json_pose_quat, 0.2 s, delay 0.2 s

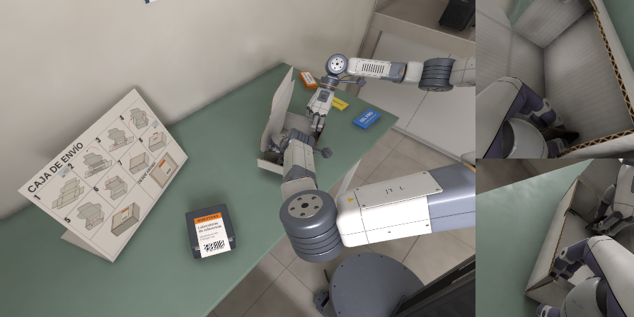R 563 -58 56, 1 -1 -100, -31 95 -2, 26, tips 15 27 124, 24 66 125, 6 68 124, -10 42 56, -23 41 52. L 561 165 31, 18 14 -97, -65 76 -2, 0, tips 14 -36 123, 21 -48 123, 5 -48 122, -10 -43 54, -22 -42 50. Base. Camera 185 711 764, 49 -45 -75, -68 -73 0
{"right": {"position": [0.563, -0.058, 0.056], "rotation": [0.006, -0.157, 0.988, -0.008], "gripper": 0.026, "thumb": [0.015, 0.027, 0.124], "index": [0.024, 0.066, 0.125], "middle": [0.006, 0.068, 0.124], "ring": [-0.010, 0.042, 0.056], "little": [-0.023, 0.041, 0.052]}, "left": {"position": [0.561, 0.165, 0.031], "rotation": [0.111, -0.345, 0.931, 0.032], "gripper": 0.000, "thumb": [0.014, -0.036, 0.123], "index": [0.021, -0.048, 0.123], "middle": [0.005, -0.048, 0.122], "ring": [-0.010, -0.043, 0.054], "little": [-0.022, -0.042, 0.050]}, "base": [0.000, 0.000, 0.000]}

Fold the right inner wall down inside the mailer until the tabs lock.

{"right": {"position": [0.563, -0.060, 0.063], "rotation": [0.002, -0.039, 0.998, -0.056], "gripper": 0.068, "thumb": [0.015, 0.006, 0.124], "index": [0.024, 0.089, 0.125], "middle": [0.006, 0.088, 0.126], "ring": [-0.010, 0.041, 0.064], "little": [-0.022, 0.039, 0.058]}, "left": {"position": [0.557, 0.173, 0.002], "rotation": [0.096, -0.349, 0.932, 0.036], "thumb": [0.019, -0.071, 0.106], "index": [0.019, -0.036, 0.117], "middle": [0.005, -0.033, 0.114], "ring": [-0.010, -0.044, 0.055], "little": [-0.022, -0.042, 0.051]}}
